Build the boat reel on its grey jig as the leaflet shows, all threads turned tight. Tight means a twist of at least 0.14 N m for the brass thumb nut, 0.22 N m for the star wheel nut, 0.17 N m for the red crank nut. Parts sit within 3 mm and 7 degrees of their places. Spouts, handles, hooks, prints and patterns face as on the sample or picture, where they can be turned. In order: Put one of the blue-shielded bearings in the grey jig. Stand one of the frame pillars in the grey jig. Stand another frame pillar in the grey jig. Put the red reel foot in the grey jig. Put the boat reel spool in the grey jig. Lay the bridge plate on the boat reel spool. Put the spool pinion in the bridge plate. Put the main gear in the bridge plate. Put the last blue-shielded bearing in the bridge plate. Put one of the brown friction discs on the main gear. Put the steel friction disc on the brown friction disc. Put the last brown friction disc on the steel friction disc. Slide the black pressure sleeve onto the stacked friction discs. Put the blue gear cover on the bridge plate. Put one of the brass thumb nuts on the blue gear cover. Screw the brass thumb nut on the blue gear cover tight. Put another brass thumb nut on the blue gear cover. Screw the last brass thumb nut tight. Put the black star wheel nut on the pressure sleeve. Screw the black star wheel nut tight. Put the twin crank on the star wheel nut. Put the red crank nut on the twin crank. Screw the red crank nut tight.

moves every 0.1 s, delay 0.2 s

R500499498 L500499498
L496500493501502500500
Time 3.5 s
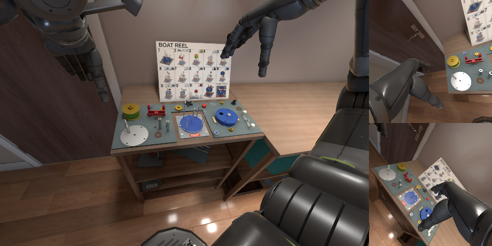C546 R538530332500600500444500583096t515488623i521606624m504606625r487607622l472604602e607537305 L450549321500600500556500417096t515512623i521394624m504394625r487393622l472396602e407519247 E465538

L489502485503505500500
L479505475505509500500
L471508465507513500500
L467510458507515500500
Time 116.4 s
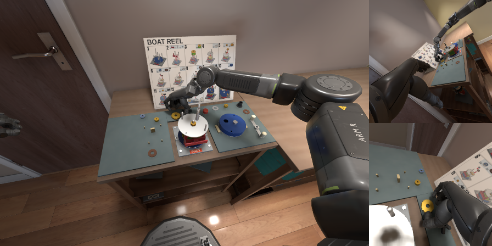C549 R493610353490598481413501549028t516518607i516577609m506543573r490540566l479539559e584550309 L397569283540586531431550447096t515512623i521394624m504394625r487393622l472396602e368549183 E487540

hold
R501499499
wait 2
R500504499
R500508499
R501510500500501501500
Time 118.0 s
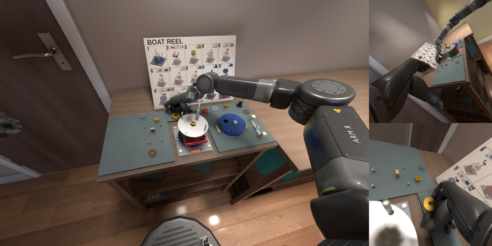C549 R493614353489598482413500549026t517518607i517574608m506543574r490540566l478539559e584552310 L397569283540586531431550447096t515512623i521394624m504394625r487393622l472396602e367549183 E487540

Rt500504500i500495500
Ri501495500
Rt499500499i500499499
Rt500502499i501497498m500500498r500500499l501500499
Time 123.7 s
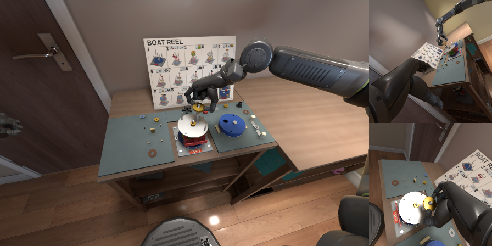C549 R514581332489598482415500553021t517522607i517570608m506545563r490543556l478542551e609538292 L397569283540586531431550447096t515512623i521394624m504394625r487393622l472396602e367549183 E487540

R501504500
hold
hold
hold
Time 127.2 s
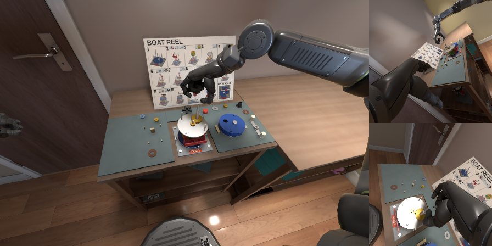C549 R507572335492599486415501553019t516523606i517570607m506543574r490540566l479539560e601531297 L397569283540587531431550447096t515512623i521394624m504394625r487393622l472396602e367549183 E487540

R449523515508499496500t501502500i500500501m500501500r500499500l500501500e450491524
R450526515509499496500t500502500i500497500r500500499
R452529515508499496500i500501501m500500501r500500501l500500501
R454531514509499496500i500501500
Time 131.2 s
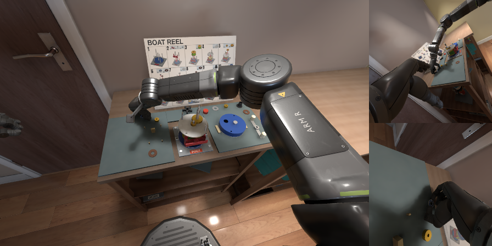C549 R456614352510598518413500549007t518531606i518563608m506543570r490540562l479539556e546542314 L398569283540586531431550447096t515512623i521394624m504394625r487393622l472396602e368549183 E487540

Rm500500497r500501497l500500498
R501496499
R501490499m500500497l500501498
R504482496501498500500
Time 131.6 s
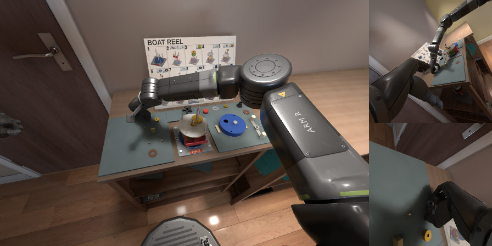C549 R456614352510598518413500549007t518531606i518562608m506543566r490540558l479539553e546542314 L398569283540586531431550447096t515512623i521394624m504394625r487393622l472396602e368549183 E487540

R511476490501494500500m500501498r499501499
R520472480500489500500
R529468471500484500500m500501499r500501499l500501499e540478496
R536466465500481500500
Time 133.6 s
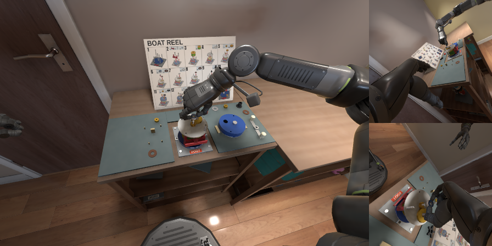C549 R509587326493598520406501465008t518531606i518562608m506545562r489543556l478542551e605541297 L397569284540586531432550447096t515512623i521394624m504394625r487393622l472396602e367549183 E487540

hold
hold
hold
hold
hold
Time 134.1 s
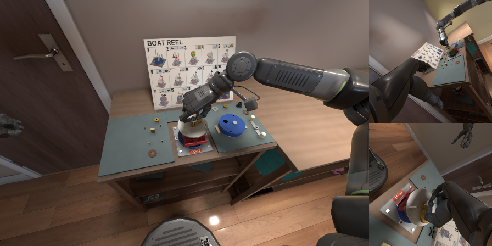C549 R509588326493598520406501465008t518531606i518562608m506545562r489543556l478542551e605542297 L397569284540586531431550447096t515512623i521394624m504394625r487393622l472396602e367549183 E487540

R501500500
R502502501
R502504501
R501505500
R501504500
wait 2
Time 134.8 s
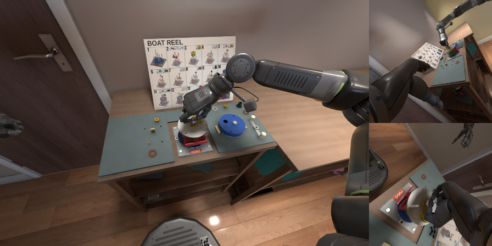C549 R510590326493598520406501465008t518531606i518562608m506545562r489543556l478542551e605543297 L397569284540586531431550447096t515512623i521394624m504394625r487393622l472396602e367549183 E487540

R501499499
hold
hold
hold
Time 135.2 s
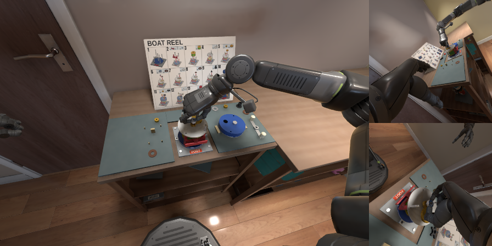C549 R510590326493598520406501465008t518531606i518563608m506545562r489543556l478542551e605543297 L397569284540586531431550447096t515512623i521394624m504394625r487393622l472396602e367549183 E487540

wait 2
Rt500506497i502491495m500500501
Rt500511495i502487493r500500501
Rt501512494i503486492
Rt501514494i503485492
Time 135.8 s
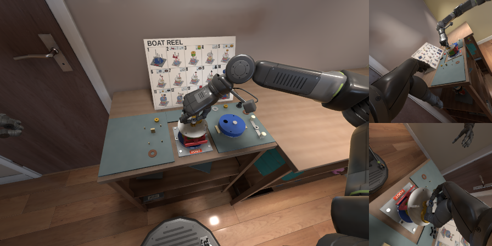C549 R510590326493598520406501465008t517531606i518562608m506545563r490543556l478542551e605543297 L397569284540586531431550447096t515512623i521394624m504394625r487393622l472396602e367549183 E487540

Rr500500499
hold
hold
R501501500
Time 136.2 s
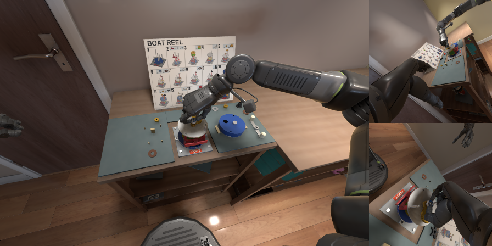C549 R510590326493598520406501465008t517531607i518562608m506545563r490543556l478542551e605543297 L397569284540586531431550447096t515512623i521394624m504394625r487393622l472396602e367549183 E487540

R501503500
R501505500
R501506500
R501508500
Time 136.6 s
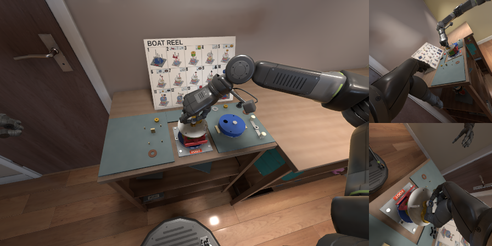C549 R509591327493598520406501465008t517531607i518562608m506545563r490543556l478542551e605543297 L397569284540586531431550447096t515512623i521394624m504394625r487393622l472396602e367549183 E487540

R501509500
R501507500
hold
hold
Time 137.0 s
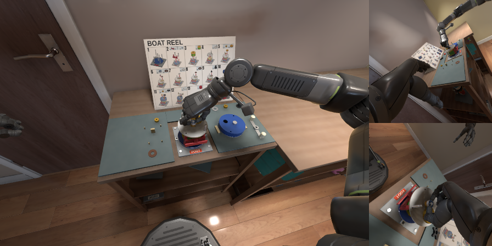C549 R509593327493598520406501465008t517531607i518562608m506545563r490543556l478542551e605544297 L397569284540586531431550447096t515512623i521394624m504394625r487393622l472396602e367549183 E487540

R502504500
R502505500
R501506500
hold
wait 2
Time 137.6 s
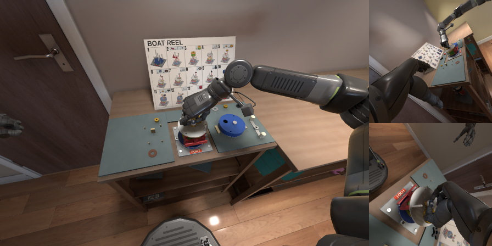C549 R509593327493598520406501465007t517531606i518562608m506545563r490543556l478542551e605544298 L397569284540586531431550447096t515512623i521394624m504394625r487393622l472396602e367549183 E487540

hold
R501499500
hold
hold
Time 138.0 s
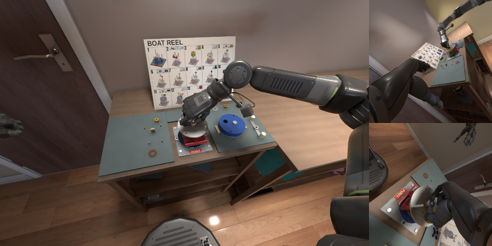C549 R509594327493598520406501465006t517531606i518561607m506545563r490543556l478542551e605544297 L397569284540586531431550447096t515512623i521394624m504394625r487393622l472396602e367549183 E487540

hold
R501499500
hold
hold
hold
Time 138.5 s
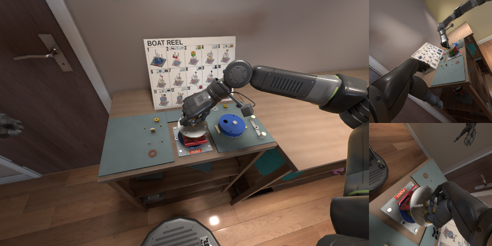C549 R510593327493598520406501465006t517531606i518561607m506545563r490543556l478542551e605544297 L397569284540586531431550447096t515512623i521394624m504394625r487393622l472396602e367549183 E487540

hold
Rt501507497i501493497
Rt500500499i500499500
Rt500499500i500501500
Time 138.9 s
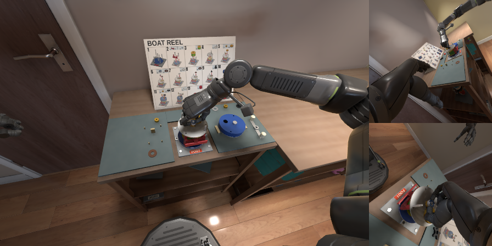C549 R510593327493598520406501465007t517531606i518561607m506545563r490543556l478542551e605544297 L397569284540586531431550447096t515512623i521394624m504394625r487393622l472396602e367549183 E487540

Rt500498500i500501500
Rt500497500i500501499
Rt500497501i500502500
Rt499497500i500502500
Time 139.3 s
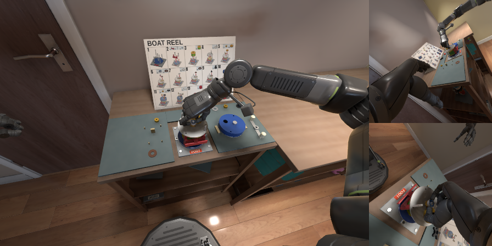C549 R510593327493598520406501465010t517529606i518564608m506545563r490543556l478542551e605544297 L397569284540586531431550447096t515512623i521394624m504394625r487393622l472396602e367549183 E487540

Rt500499500
R501494499
R501485499i500501500m500499504r500499502l500500502
R501471499m500499507r500498506l501498505
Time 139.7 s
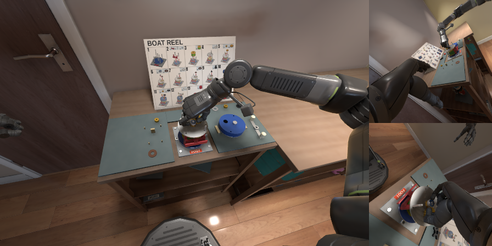C549 R510593327493598520406501465013t517527606i518566608m506545563r490543556l478542551e605544297 L397569284540586531431550447096t515512623i521394624m504394625r487393622l472396602e367549183 E487540

R501460499m500499507r500499504l501497505
R500457498t500495500i499506500m500500506l501498505
R499464498499501500500t500492502i499508500m500500504r500498504l500500503e496484500
R492478495498502500500t500493501l500500502e494487502
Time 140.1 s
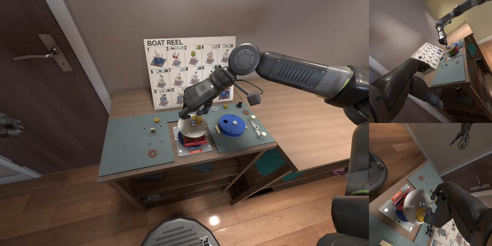C549 R509578326493598520406501465017t517524606i517570608m506543572r490541561l478539557e604540297 L397569284540586531431550447096t515512623i521394624m504394625r487393622l472396602e367549183 E487540

R481493489497505499500t499496500l500500502e487489507
R469509483496507499500m500500501r500500502e481493512
R460522478494509498500l501500501e475495516
R456530477493510499500r500501501e470497518
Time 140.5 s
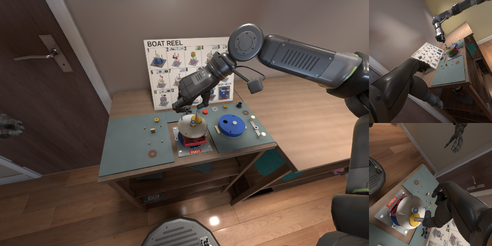C549 R501577322496599516404500471025t516519607i517574608m506543574r490539565l478539559e600535299 L397569284540587531431550447096t515512623i521394624m504394625r487393622l472396602e367549183 E487540

R455535476492510499500r500501501e465498519
R458539477493511499500
R461541478493511499500
R466542481493511500500
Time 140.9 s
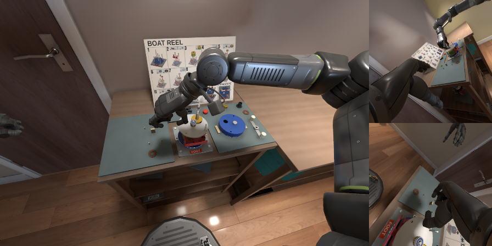C549 R484591313500600506401501485025t516518607i517574608m506543574r490540566l479539560e587534307 L397569284540587531431550447096t515512623i521394624m504394625r487393622l472396602e367549183 E487540

R472544484493510501500
R481538490495508501500e476511509
R490530494496505501500
R497518498498503500500
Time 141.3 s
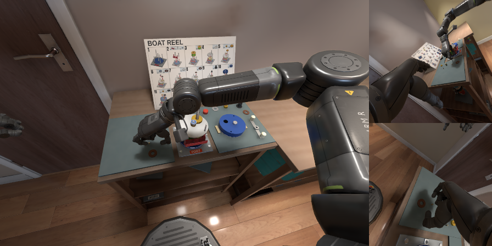C549 R474605307500600498400500496025t516518607i517574608m506543574r490540566l479539560e575539312 L397569284540587531431550447096t515512623i521394624m504394625r487393622l472396602e368549183 E487540

hold
R501501500
R501500499
hold
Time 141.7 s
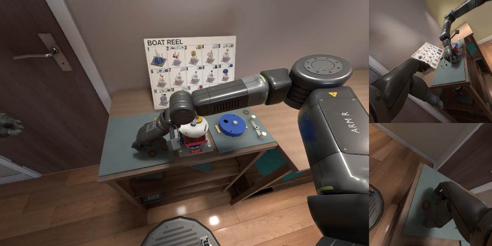C549 R473610307500600496400500499025t516518607i517574608m506543574r490540566l479539560e573540312 L397569284540586531431550447096t515512623i521394624m504394625r487393622l472396602e368549183 E487540

R501499499
hold
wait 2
R501504500
R501508500
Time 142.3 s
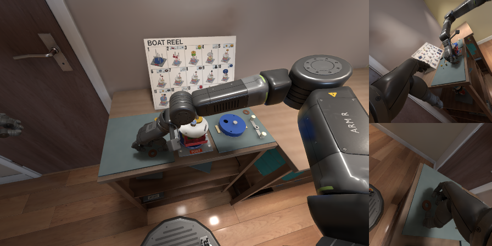C549 R473610307500600496400500499025t516518607i517574608m506543574r490540566l479539560e573540312 L397569284540586531432550447096t515512623i521394624m504394625r487393622l472396602e368549183 E487540

R501511499
R501508499
R501505499
hold
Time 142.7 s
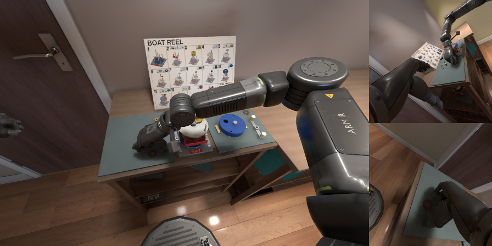C549 R473614307500600496400500499025t516518607i517574608m506543574r490540566l479539560e572543313 L397569284540586531431550447096t515512623i521394624m504394625r487393622l472396602e368549183 E487540

hold
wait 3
Rt501505500i500495500
hold
Ri501495500
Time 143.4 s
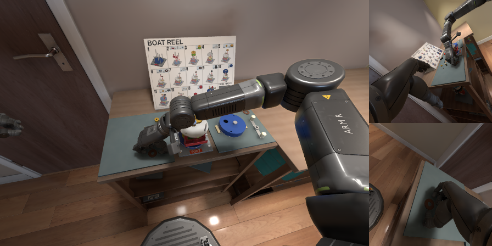C549 R473614307500600496400500499022t516521607i517572608m506543574r490540566l479539560e572543313 L397569284540586531431550447096t515512623i521394624m504394625r487393622l472396602e368549183 E487540

Ri500495500
Ri500495500
R501500499t500503500i500495500
Rt501504500i501495500
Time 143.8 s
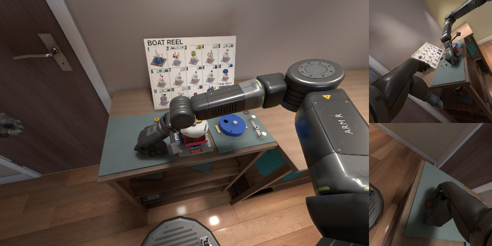C549 R473614307500600496400500499016t517524607i517566608m506543574r490540566l479539560e572543313 L397569284540586531431550447096t515512623i521394624m504394625r487393622l472396602e368549183 E487540

Rt500501499i500499499
Rt500504498i501496498m500500498r500500498l500500499
Rt500506497i501494497m500500497r500500497l500500497
Rt500507497i501493497m500500497r500500497
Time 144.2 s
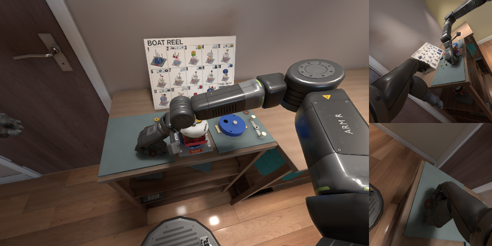C549 R473615307500600496400500499015t517524607i517566608m506543574r490540566l479539559e572543313 L397569284540586531431550447096t515512623i521394624m504394625r487393622l472396602e368549183 E487540

Ri501492497m500500497r500500497l501500497
Rm500500497r500500497
Rm500500497r500500497l501501498
hold
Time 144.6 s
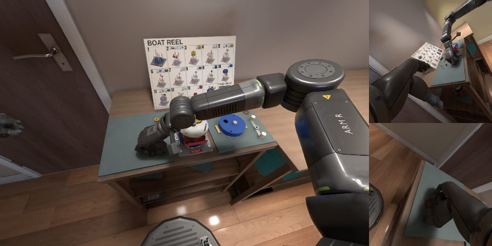C549 R473614307500600496400500499015t517525607i517566608m506543569r490540561l479540556e572543313 L397569284540586531431550447096t515512623i521394624m504394625r487393622l472396602e367549183 E487540

R501499500m500500497r500501497l500500498
R501493499
R501486500500501500500m500500497r500501497l500500498
R505475502501504500500
R510467505501507501500m500501498r500501498l500501498
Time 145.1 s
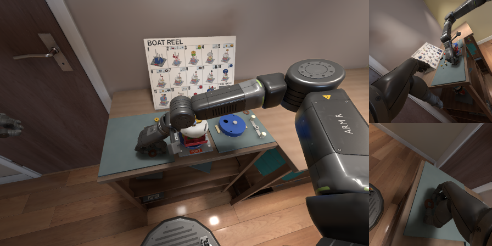C549 R473612307500600496400500499015t517525607i517566608m506544565r490541558l479540553e573542313 L397569284540586531432550447096t515512623i521394624m504394625r487393622l472396602e368549183 E487540

R520459511500511501500e524475488
R528457516500514500500
R535456521500515500500m500501499r499502499l500501500
R538459522500515500500
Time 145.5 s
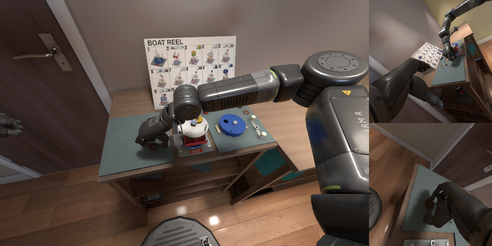C549 R479599311499600497401499512015t517525607i517566609m506544564r490542556l478541551e581534309 L397570284540586531431550447096t515512623i521394624m504394625r487393622l472396602e368549183 E487540

R541461524500515500500
R543463525500515499500
R544466526500515499500e534492476
R544469526500515500500e530493476
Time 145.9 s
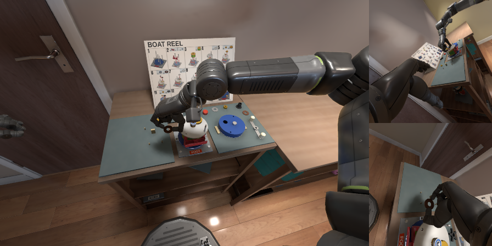C549 R494585320498600497405499532015t517525607i517566609m506545563r490543556l478542551e596530301 L397570284540586531432550447096t515512623i521394624m504394625r487393622l472396602e367549183 E487540

R541475524500514500500
R536481522500512500500
R526493516499509500500
R516502509500505500500
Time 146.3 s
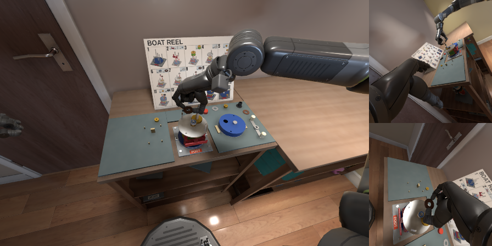C549 R508574328498600498412499548015t517525607i517566609m506545563r490543556l478542551e606528292 L397569284540586531432550447096t515512623i521394624m504394625r487393622l472396602e367549183 E487540

R508504504500503499500
hold
R501500500
R501500500
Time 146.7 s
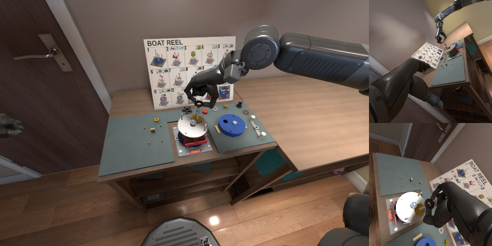C549 R514575332498600497416500554015t517525607i517566609m506545563r490543556l478542551e608529290 L397569284540586531431550447096t515512623i521394624m504394625r487393622l472396602e367549183 E487540

hold
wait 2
R501500500
R500502501501500501500
R500504502
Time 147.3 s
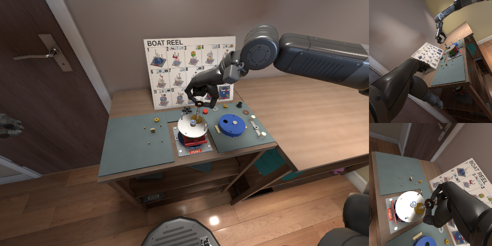C549 R514575332498600497416500554015t517525607i517566609m506545563r490543556l478542551e608530291 L397569284540586531431550447096t515512623i521394624m504394625r487393622l472396602e367549183 E487540

R501505502
R501505501501500500500
R501505500
R501505499
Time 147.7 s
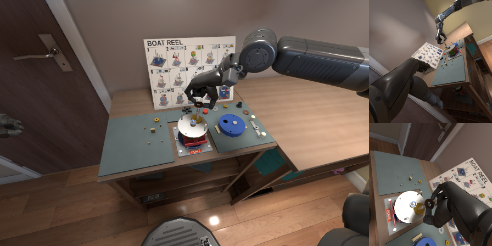C549 R514577333498600499416499554015t517525607i517566609m506545563r490543556l478542551e608531291 L397569284540586531431550447096t515512623i521394624m504394625r487393622l472396602e367549183 E487540

R501505499
R501506499
R501506500t499505498i502491496
R501506500
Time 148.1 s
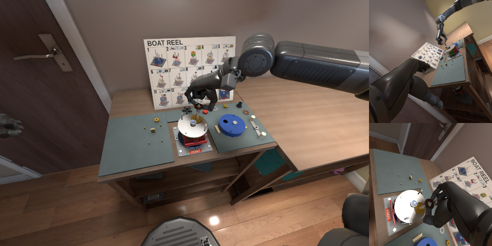C549 R514579333498600499416499554015t517525607i517566609m506545563r490543556l478542551e609531291 L397569284540586531431550447096t515512623i521394624m504394625r487393622l472396602e367549183 E487540

R501505500
R501505499
R501505499
R501504499
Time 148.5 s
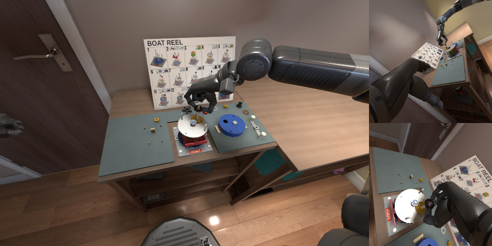C549 R514581333498600499416499554015t517525607i518566608m506545563r490543556l478542551e609532291 L397569284540586531431550447096t515512623i521394624m504394625r487393622l472396602e367549183 E487540

hold
hold
hold
R501507500
R501515500e500503501
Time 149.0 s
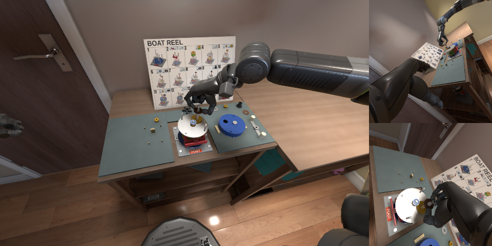C549 R514583333498600499416499554015t517525607i518566608m506545563r490543556l478542551e609533291 L397569284540586531431550447096t515512623i521394624m504394625r487393622l472396602e367549183 E487540

R501521500e499504502
R501520500
R500516499
R501512499
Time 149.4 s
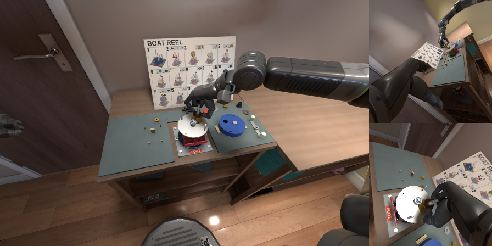C549 R514590333498600499416499554015t517525607i518566608m506545563r490543556l478542551e609534292 L397569284540586531431550447096t515512623i521394624m504394625r487393622l472396602e367549183 E487540

R501506499
hold
hold
Rt499504498i501493497
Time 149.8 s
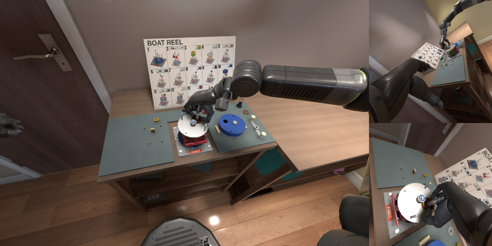C549 R514593333498600499416499554015t517525607i518566608m506545563r490543556l478542551e609536292 L397569284540586531431550447096t515512623i521394624m504394625r487393622l472396602e367549183 E487540

Rt500501499i500498499
Rt500499500i500501500
Rt500498500
Rt500497500i500502500
Ri500504500m500499504r500498504l501498502
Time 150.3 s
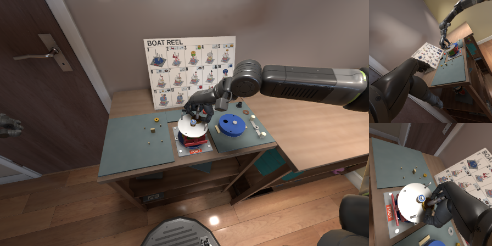C549 R514593333498600499416499554016t517525607i518566608m506545563r490543556l478542551e609536292 L397569284540586531431550447096t515512623i521394624m504394625r487393622l472396602e367549183 E487540

Rt500500499i499503499m500498507l500499503
Rm500498507r500498507l501498505
R501497500m500500506l500500504
R501488499m500500504r500500504l500500502
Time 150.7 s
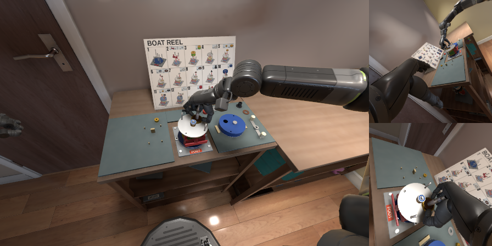C549 R514593333498600499416499554018t517523606i517570608m506543569r490541560l478540554e609536292 L397569284540586531431550447096t515512623i521394624m504394625r487393622l472396602e367549183 E487540

R501476499m500500503r500500502l500500502
R500464499m500500502r500500502
R501458500t500497500i500503500r500500502e498484496
R502462502t499496500i499505500l501500501
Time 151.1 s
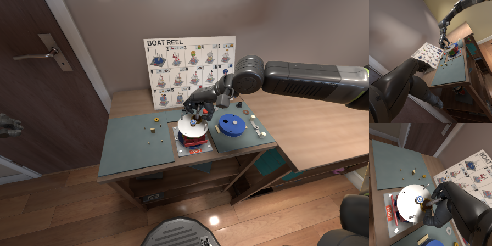C549 R514587333498600499416499554018t517523606i517570608m506543573r490541564l478540557e609534291 L397569284540586531431550447096t515512623i521394624m504394625r487393622l472396602e367549183 E487540

R506473507t499496500
R513492516
R520508526499501500500l500499501
R527523534
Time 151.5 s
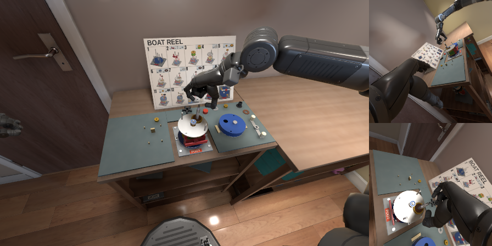C549 R516574335498600499416499554025t516519606i516575608m506543574r490541566l479540559e609530290 L397569283540586531432550447096t515512623i521394624m504394625r487393622l472396602e367549183 E487540

R529530538
R531536540500501500500e502516503
R531537540500502500500
R530538539500502500500
